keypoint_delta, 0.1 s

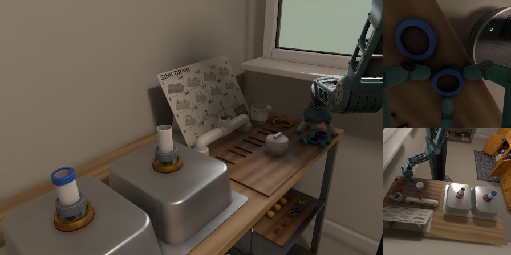R 429 540 983, 0 100 0, -28 0 -96, 52, tips 0 -35 139, 30 17 140, -30 17 140. Base. Camera 553, -2 43 90, 100 4 0

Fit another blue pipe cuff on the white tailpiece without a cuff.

R500503500499500496501500504t500501499i499500498m501500498 B500500500
